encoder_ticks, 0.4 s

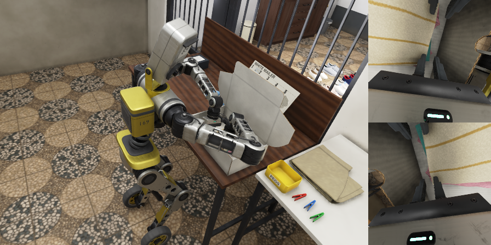R joints 87 57 -103 121 95 -81 -29, 311 -200 827, -25 6 -97, 97 3 -25, 20. L joints 88 6 -104 98 101 -61 1, 307 -96 826, -23 -25 -94, -97 -3 25, 20. Torso joints 355. Base. Camera -396 -924 1824, 41 64 -64, 87 -48 8
3040,2692,873,3424,3133,1131,1722,20,3051,2119,860,3163,3193,1350,2058,20,355,0,0,2048

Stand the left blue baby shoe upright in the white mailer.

3057,2698,886,3432,3145,1116,1723,24,3076,2124,865,3178,3202,1351,2065,23,355,0,0,2048
